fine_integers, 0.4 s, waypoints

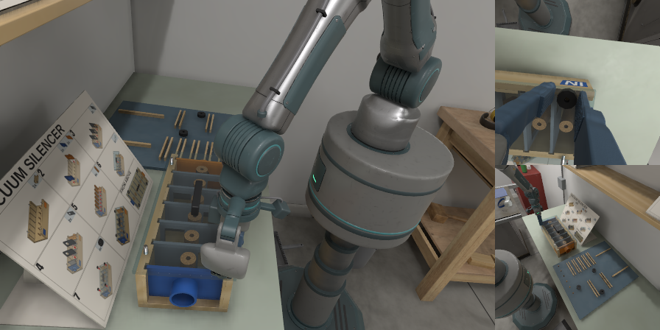R 365 434 127, 0 0 -100, 4 100 0, 38. Base. Camera 353 820 621, 2 -81 -58, -98 -12 14
36542,43403,12731,692,31372,-47,3782,0,0,0

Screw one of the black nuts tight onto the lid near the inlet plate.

35216,42834,12759,-13019,28541,3,3782,13,6,1
